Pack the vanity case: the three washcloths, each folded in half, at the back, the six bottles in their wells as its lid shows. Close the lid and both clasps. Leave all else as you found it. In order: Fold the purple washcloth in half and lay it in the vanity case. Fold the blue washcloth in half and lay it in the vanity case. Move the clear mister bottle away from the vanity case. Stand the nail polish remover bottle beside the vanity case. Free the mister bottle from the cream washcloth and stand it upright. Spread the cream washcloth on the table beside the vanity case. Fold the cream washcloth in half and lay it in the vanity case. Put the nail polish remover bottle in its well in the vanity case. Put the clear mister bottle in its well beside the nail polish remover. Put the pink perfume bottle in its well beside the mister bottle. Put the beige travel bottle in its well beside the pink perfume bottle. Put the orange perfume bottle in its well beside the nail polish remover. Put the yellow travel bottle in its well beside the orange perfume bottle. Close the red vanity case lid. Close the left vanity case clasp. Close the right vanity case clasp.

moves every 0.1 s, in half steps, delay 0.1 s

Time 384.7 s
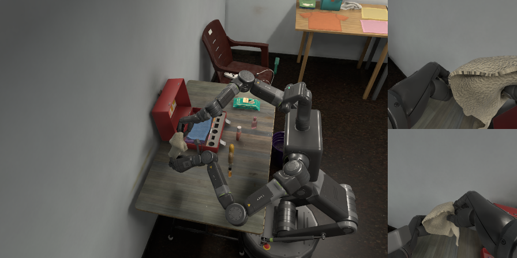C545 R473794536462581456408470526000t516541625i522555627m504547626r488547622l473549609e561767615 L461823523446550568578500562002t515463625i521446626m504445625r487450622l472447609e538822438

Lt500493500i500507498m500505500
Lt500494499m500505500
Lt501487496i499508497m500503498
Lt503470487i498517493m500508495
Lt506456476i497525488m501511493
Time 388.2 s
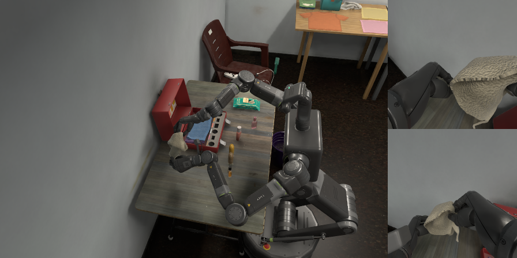C545 R473794536462581456408470526005t514546623i522559628m505573626r489577624l470587610e561767615 L461823523446550568578500562000t515461625i522449626m508449626r487453622l472451609e538822438

Rm500513499r499513498l501504499
Rm500513499r499510498l500504499
Rm499510499
hold
Rr500501500
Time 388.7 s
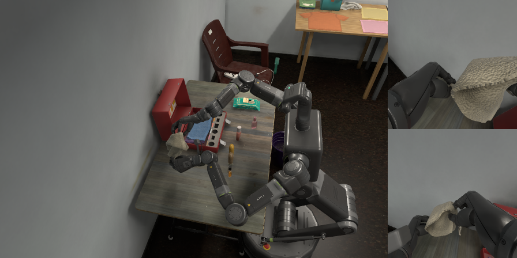C545 R473794536462581456408470526014t514547623i522559628m504592625r487593622l473594608e561767615 L461823523446550568578500562000t515461625i522449626m508449626r487453622l472451609e538822438

Rm500501500
hold
hold
hold
hold
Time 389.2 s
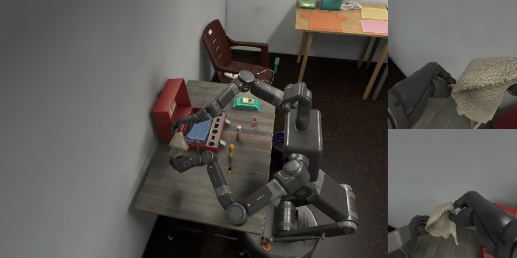C545 R473794536462581456408470526014t514547623i522559628m504593625r487594622l473594608e561767615 L461823523446550568578500562000t515461625i522449626m508449626r487453622l472451609e538822438

hold
hold
hold
hold
hold
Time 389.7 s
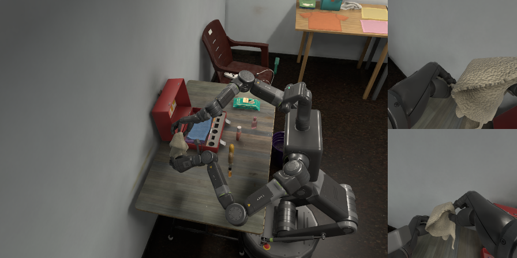C545 R473794536462581456408470526014t514547623i522559628m504593625r487594622l473594608e561767615 L461823523446550568578500562000t515461625i522449626m508449626r487453622l472451609e538822438

hold
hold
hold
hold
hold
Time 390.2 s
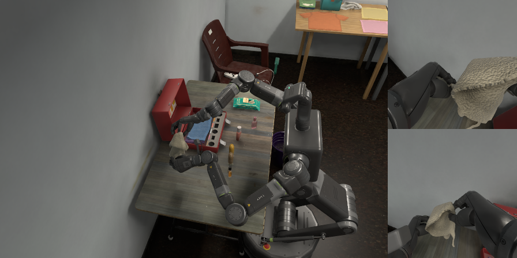C545 R473794536462581456408470526014t514547623i522559628m504593625r487594622l473594608e561767615 L461823523446550568578500562000t515461625i522449626m508449626r487453622l472451609e538822438

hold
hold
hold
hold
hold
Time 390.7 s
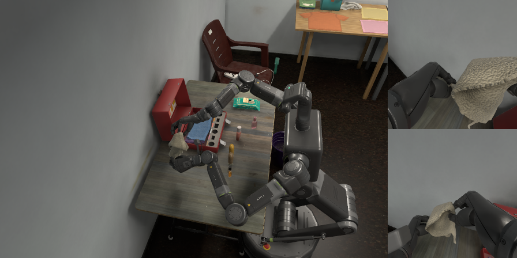C545 R473794536462581456408470526014t514547623i522559628m504593625r487594622l473594608e561767615 L461823523446550568578500562000t515461625i522449626m508449626r487453622l472451609e538822438

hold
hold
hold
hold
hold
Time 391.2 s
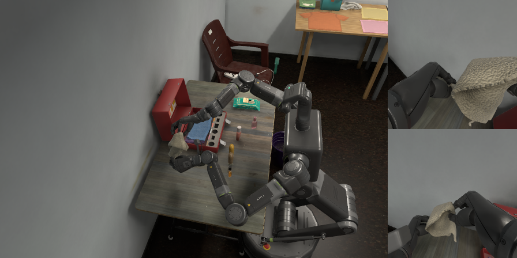C545 R473794536462581456408470526014t514547623i522559628m504593625r487594622l473594608e561767615 L461823523446550568578500562000t515461625i522449626m508449626r487453622l472451609e538822438

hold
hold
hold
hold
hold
